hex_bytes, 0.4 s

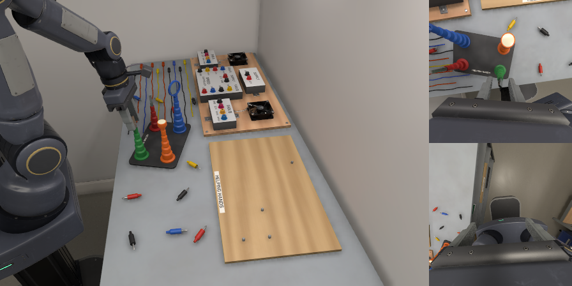R -434 347 240, 0 100 0, -90 0 -44, 110. L -248 529 731, 14 99 -1, -9 0 -100, 36. Base. Camera 671, -2 64 76, 100 3 0

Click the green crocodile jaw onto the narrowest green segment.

80080080080080080000084C80D6AA8818144CA1DE800800800
